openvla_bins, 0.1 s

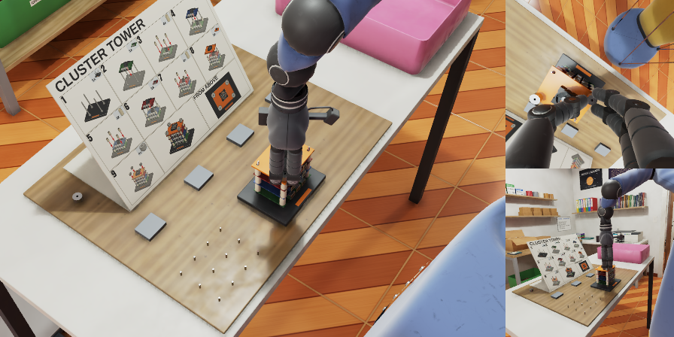R 59 -2 1212, 0 61 79, -7 79 -61, 5, tips 0 -14 177, 15 13 179, -15 13 178. Camera 1088, 0 -62 -78

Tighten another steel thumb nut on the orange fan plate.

129 128 128 128 151 156 3 128 128 128 128 128 128 128 128 128
